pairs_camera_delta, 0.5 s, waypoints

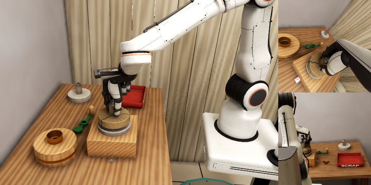R -96 59 898, -4 88 47, -43 -44 79, 24, tips 21 41 177, 34 87 178, 8 85 178, -14 58 80, -31 59 73. Base. Camera 641, 4 -88 -47

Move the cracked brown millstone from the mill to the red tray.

position x=+1 y=-35 z=-19 rotation rx=-0.1 ry=+0.0 rz=+0.1 grip=-15 thumb thumb_x=+4 thumb_y=+38 thumb_z=-13 index index_x=-3 index_y=-19 index_z=-7 middle middle_x=+0 middle_y=-18 middle_z=-8 ring ring_x=+0 ring_y=+2 ring_z=-1 little little_x=+0 little_y=+0 little_z=-1
